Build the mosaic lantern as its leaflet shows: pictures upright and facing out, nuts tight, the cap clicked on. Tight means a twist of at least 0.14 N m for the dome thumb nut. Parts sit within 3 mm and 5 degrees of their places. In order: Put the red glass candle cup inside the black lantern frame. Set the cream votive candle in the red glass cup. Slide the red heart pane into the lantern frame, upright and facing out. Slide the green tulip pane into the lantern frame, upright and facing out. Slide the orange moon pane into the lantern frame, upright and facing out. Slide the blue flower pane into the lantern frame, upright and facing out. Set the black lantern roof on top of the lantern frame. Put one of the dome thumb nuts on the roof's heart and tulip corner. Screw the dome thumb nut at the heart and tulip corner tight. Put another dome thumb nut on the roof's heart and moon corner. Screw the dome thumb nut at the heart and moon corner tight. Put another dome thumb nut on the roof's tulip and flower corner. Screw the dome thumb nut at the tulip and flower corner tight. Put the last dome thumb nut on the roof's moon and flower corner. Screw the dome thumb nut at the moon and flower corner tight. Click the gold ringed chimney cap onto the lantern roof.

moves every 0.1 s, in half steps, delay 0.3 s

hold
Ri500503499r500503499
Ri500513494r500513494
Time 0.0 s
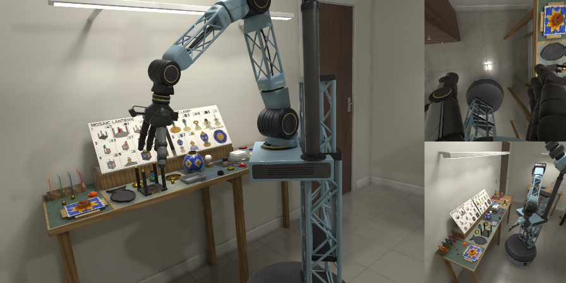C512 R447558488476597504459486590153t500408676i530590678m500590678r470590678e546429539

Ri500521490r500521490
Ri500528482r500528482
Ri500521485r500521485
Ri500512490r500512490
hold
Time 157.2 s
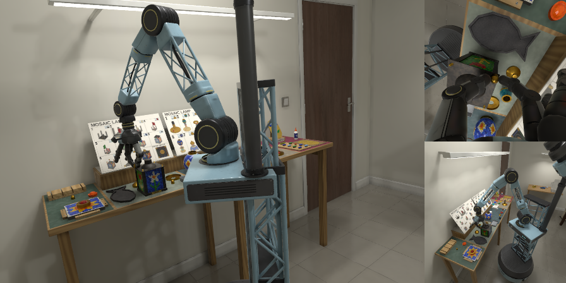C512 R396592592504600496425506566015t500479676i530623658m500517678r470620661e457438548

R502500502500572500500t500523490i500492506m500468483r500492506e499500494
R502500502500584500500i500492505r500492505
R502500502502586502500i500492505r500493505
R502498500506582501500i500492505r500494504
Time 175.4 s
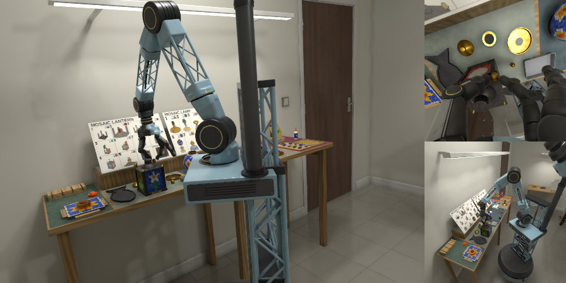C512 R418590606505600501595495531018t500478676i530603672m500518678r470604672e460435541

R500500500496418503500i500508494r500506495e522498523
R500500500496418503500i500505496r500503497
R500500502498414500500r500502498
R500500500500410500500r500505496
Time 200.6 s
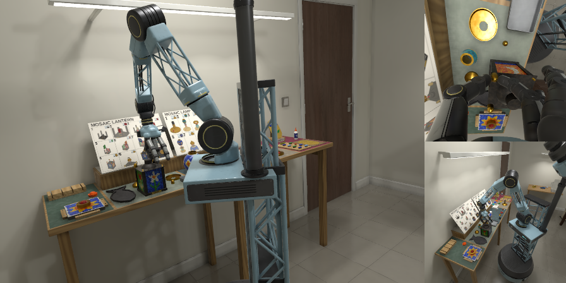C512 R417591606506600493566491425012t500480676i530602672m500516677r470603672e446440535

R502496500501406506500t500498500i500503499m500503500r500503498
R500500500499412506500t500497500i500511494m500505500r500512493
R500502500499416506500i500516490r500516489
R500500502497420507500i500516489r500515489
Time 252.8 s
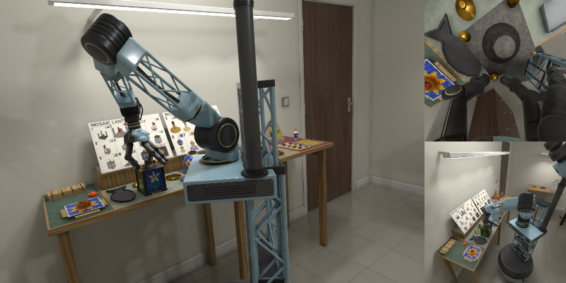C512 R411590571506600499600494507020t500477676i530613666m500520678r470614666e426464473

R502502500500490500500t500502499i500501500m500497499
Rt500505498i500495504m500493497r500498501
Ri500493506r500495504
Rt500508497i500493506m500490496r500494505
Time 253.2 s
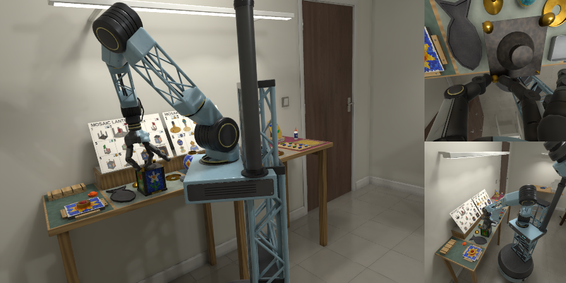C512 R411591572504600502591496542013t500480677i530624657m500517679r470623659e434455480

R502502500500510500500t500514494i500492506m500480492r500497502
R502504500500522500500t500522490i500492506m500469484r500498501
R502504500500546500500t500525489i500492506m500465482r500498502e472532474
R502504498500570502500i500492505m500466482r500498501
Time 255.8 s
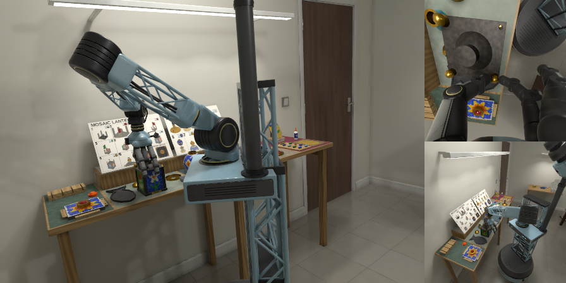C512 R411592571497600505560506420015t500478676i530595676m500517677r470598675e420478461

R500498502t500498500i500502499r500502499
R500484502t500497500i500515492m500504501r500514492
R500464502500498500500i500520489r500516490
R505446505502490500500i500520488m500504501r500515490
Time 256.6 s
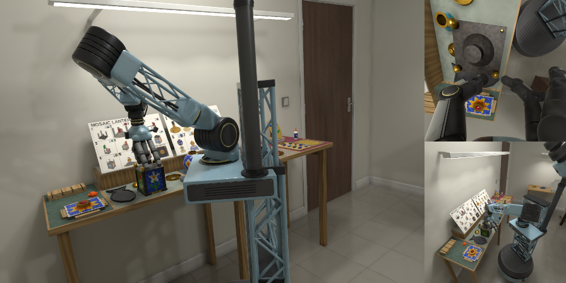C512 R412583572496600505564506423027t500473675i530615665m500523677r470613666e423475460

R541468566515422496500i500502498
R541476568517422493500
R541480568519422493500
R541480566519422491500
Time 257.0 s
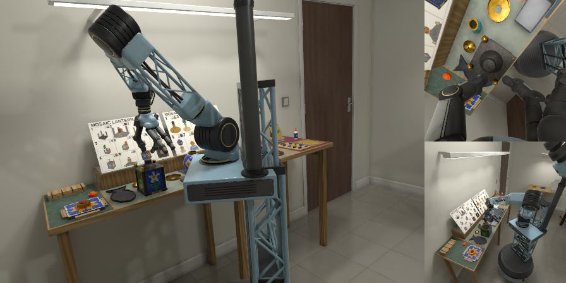C512 R419572584493599510593510464028t500473675i530624658m500525678r470624658e434459470

R541480566520422489500
R541480568520422489500
R543478568522422486500e593448574
R544478570524422484500e592456570
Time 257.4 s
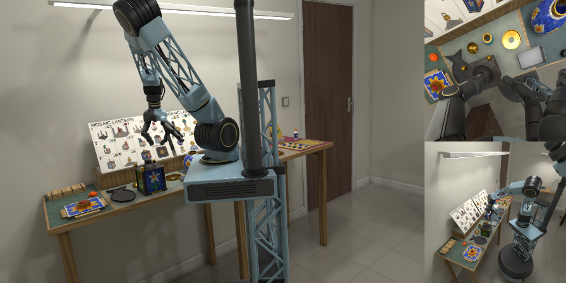C512 R428567599490598518597505523029t500473675i530625657m500525678r470625657e449444485

R542478570523420482500e586466567
R542480570523420482500
R542480570523422480500
R541484566523428480500
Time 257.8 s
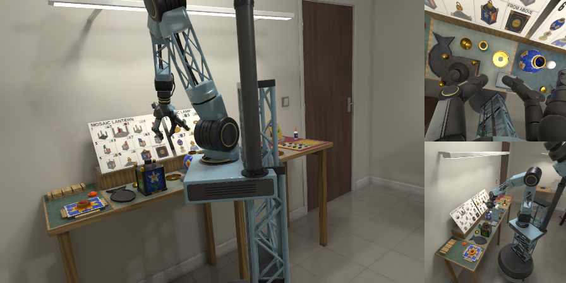C512 R437562614487596526567489573029t500473675i530625657m500525678r470625657e469432502

R536488559523436480500
R528496546520450483500
R519504533514464488500
R511506518507480493500
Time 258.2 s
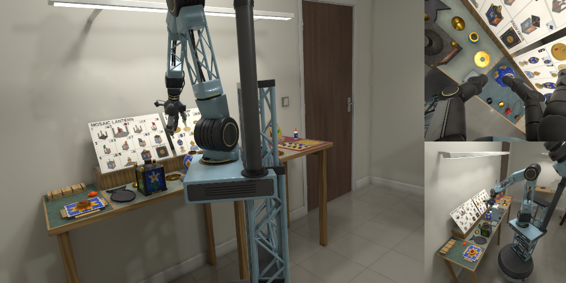C512 R445558629483593533514469594029t500473675i530625657m500525678r470625657e485427515

hold
R500500500502500500500
hold
hold
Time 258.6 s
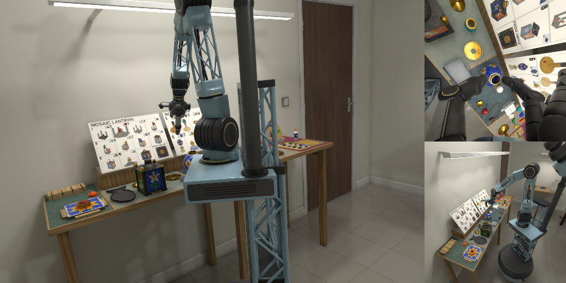C512 R449559635483592536489462592029t500473675i530625657m500525678r470625657e491426522

B498500502
B493500508
B486500517
B479499525
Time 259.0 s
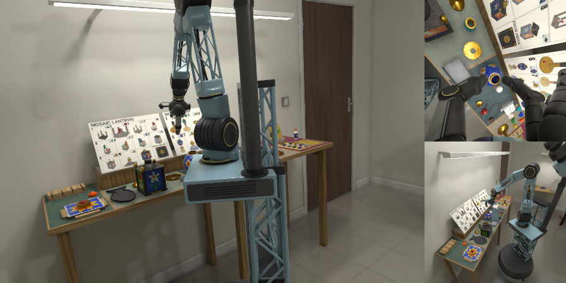C512 R449559635483591537490461592029t500473675i530625657m500525678r470625657e491426522

R500498498 B473499532
B466499538
B460498546
B455498554
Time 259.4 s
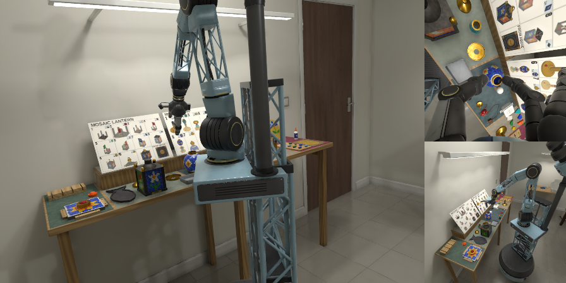C512 R449559630480591536484461591029t500473675i530625657m500525678r470625657e497426521

R500500500 B450497559
B446497564
R502500500 B442497568
B439496573
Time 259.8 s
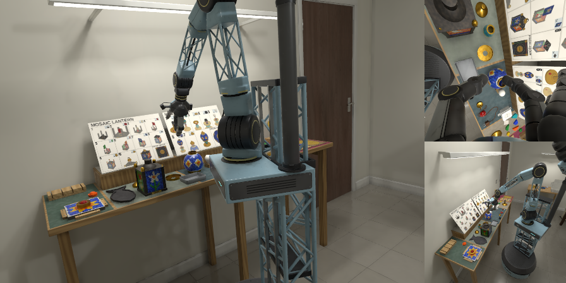C512 R451559619475591532471461587029t500473675i530625657m500525678r470625657e513426518

R500500500 B437495577
B436495577
B436495576
B436495576
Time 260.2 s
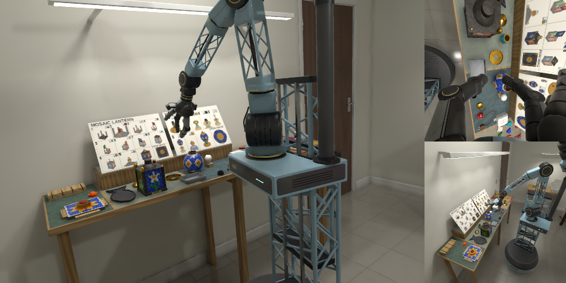C512 R457559604469591526453461579029t500473675i530625657m500525678r470625657e538426519

B437495574
B439496572
B442496569
B445496567
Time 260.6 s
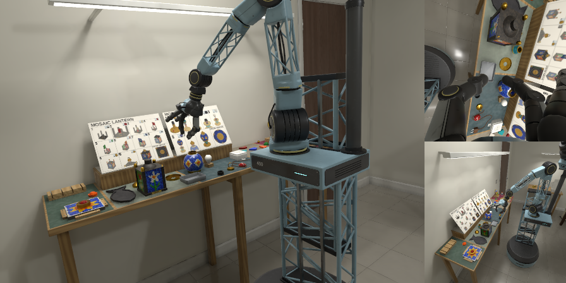C512 R467559590464591518436461566029t500473675i530625657m500525678r470625657e566426526

B449496561
B454497554
B459498547
B464498541
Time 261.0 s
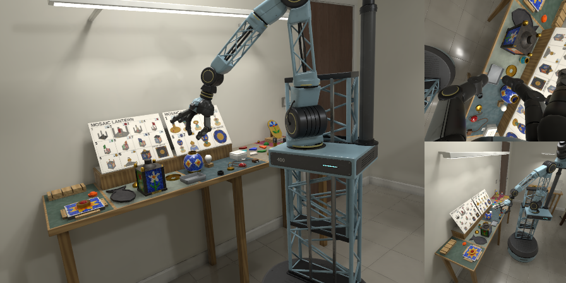C512 R478559580461591510423461551029t500473675i530625657m500525678r470625657e589426538

B471498534
R498500500 B478499525
R498502500 B485499516
R498500502 B491499509
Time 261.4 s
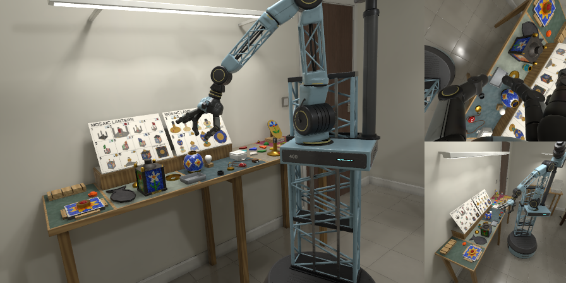C512 R487559574459591504417461539029t500473675i530625657m500525678r470625657e604426549

B497499502
B500499496
B501499491
B501499483
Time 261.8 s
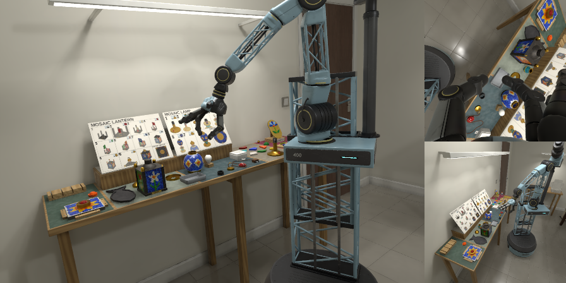C512 R490559574459591503415461536029t500473675i530625657m500525678r470625657e609426555

B500499476
R500502502 B500499469
B500499462
B500499456
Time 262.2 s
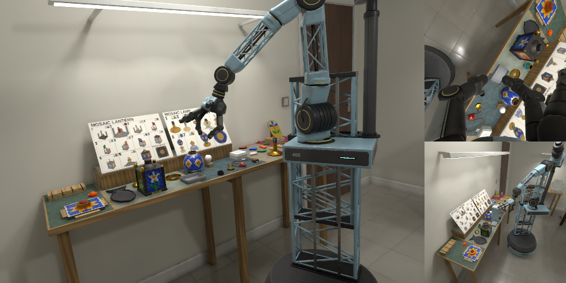C512 R490559579460591505417461539029t500473675i530625657m500525678r470625657e608426555

B500499450
B500499445
B500499440
B499499436
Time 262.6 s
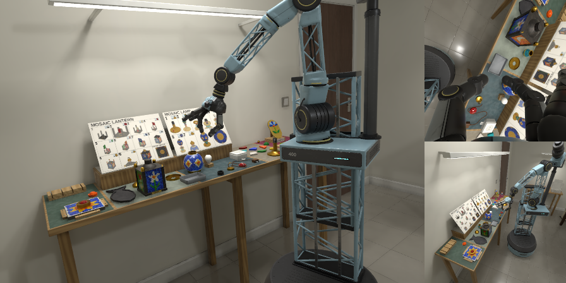C512 R491559595460591509422461549029t500473675i530625657m500525678r470625657e606426557

R500500502 B499499432
B499499427
B499499425
B499499423
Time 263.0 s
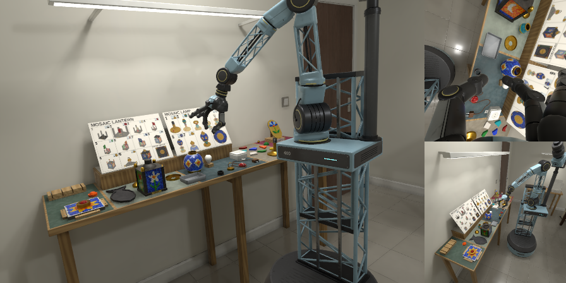C512 R496559619463591516432461562029t500473675i530625657m500525678r470625657e602426561

B499499421
B499499420
B499499420
B499499420
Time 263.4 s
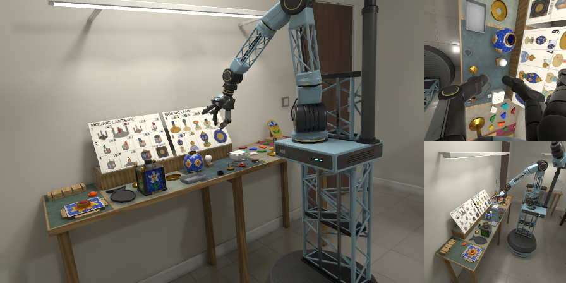C512 R510559647467591524448461576029t500473675i530625657m500525678r470625657e599426566

B499499420
B499499421
B499499423
B499499425
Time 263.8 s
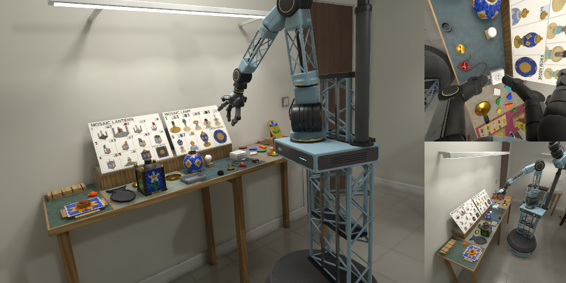C512 R530559672474591531468461586029t500473675i530625657m500525678r470625657e597426572

B499499428
B499499432
B499499436
B499499440
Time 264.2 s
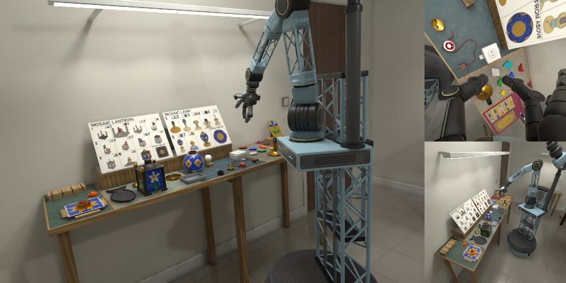C512 R554559691482591536489461591029t500473675i530625657m500525678r470625657e597426578

B499499445
B499499451
B499499456
R498498500 B499499462
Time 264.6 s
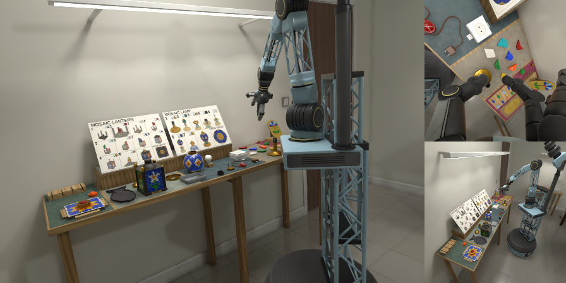C512 R576559702489591539506461592029t500473675i530625657m500525678r470625657e598426583

B499499468
B499498474
R500500498 B499498481
B500498488
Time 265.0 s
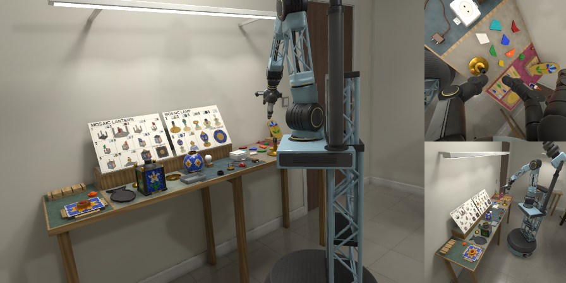C512 R592559707494591540518461591029t500473675i530625657m500525678r470625657e598426586

R498500498
hold
hold
hold
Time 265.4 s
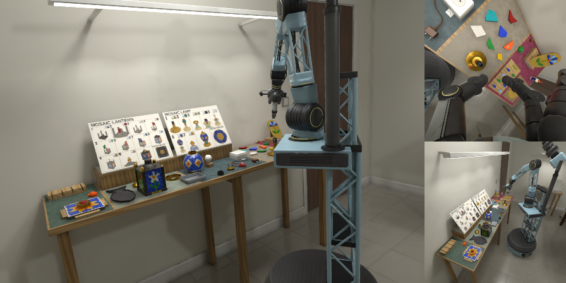C512 R599559708496591541522461589029t500473675i530625657m500525678r470625657e599426587

hold
B500500500
hold
R498498502
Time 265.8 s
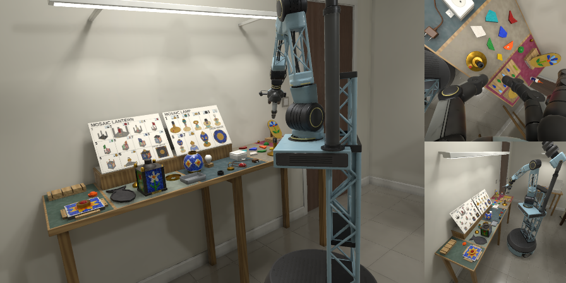C512 R598559708496591541522461589029t500473675i530625657m500525678r470625657e598426587

R500496502500498498500
R501494504502496498500
R499494506502496498500
R499494506502496498500
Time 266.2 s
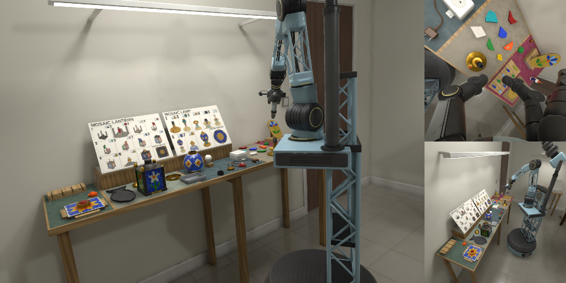C512 R598558708496591540522461590029t500473675i530625657m500525678r470625657e598426587

R499492506502496498500
R497490509504494497500e487502496
R497488509503494495500e486502498
R500488510503494493500e488500498
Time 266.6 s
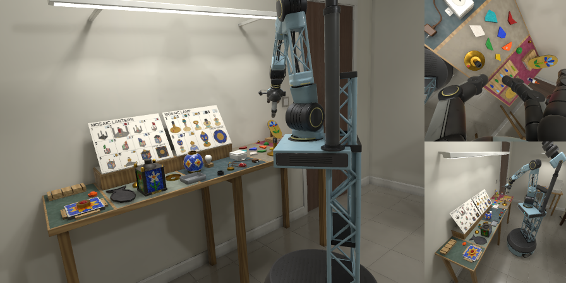C512 R598557709497591541518460590029t500473675i530625657m500525678r470625657e598426587

R498488512503492493500e490500500
R498486512503492495500e488502500
R496484513503490493500e486502498
R496484515503490493500e486502498
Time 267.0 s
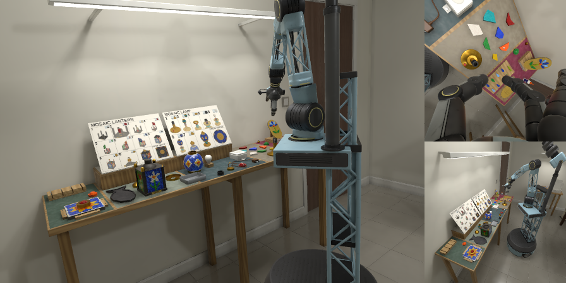C512 R598555711498590543512457590029t500473675i530625657m500525678r470625657e596427586

R496484515503490493500e486502500
R497484517503488491500e486502500
R497482517505488491500e484502501
R495482517505488491500e482502499
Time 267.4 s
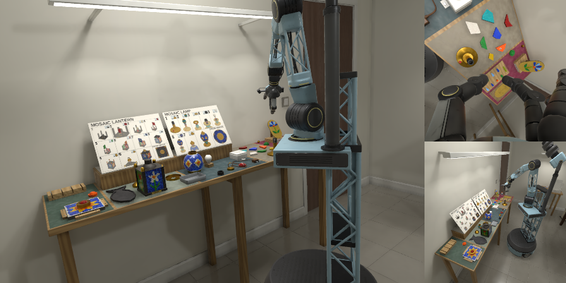C512 R597551714499589545504455589029t500473675i530625657m500525678r470625657e593427586

R495482517502486489500e482504501
R495482519502486489500e480504503
R493482521504486489500e480504503
R493482521504486489500e479504505
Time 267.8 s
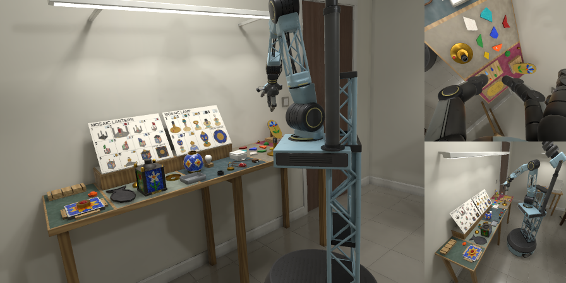C512 R596548718501588547492453588029t500473675i530625657m500525678r470625657e590427586

R493484521502484488500e479504505
R491484522502484488500e479504507
R489484522502484488500e477504508
R489484522502484488500e475506508
